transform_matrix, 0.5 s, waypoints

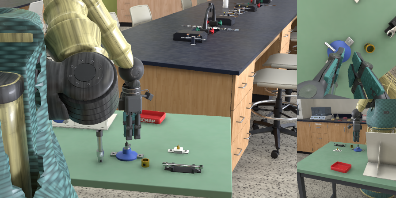R 589 -309 960, 0 0 -100, -97 -26 0, 20. Camera -848 -328 1575, 95 -3 -32, -3 -100 0
matrix: 0.258 -0.966 -0.002 0.589 -0.966 -0.258 0.000 -0.309 -0.001 0.002 -1.000 0.960; gripper: 0.020

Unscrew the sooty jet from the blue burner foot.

matrix: -0.096 -0.995 -0.001 0.607 -0.995 0.096 0.007 -0.278 -0.007 0.002 -1.000 0.947
